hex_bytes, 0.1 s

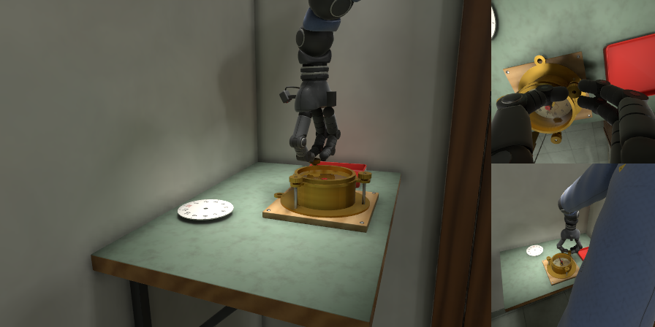R 149 192 812, 0 100 0, 65 0 76, 14, tips 0 -19 158, 15 17 160, -15 18 161. Base. Camera 279, -1 23 97, 100 3 0

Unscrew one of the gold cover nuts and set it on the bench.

8038027E58027FD75AFFF800800800800800800800800800800800800
